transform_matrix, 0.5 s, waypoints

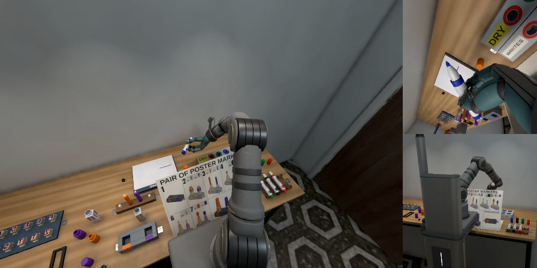R 525 -8 181, 28 96 -5, -13 -1 -99, 15, tips 13 26 104, 20 53 105, 5 54 104. Base. Camera 16 127 763, 67 -27 -69, -38 -93 0
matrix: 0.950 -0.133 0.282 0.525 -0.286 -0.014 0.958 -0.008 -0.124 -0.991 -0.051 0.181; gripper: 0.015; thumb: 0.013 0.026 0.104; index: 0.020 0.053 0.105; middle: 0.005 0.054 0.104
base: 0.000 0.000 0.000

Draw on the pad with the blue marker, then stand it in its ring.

matrix: 0.899 0.411 0.150 0.508 -0.093 -0.157 0.983 -0.115 0.427 -0.898 -0.103 0.192; gripper: 0.000; thumb: 0.013 0.035 0.102; index: 0.020 0.049 0.103; middle: 0.005 0.049 0.103
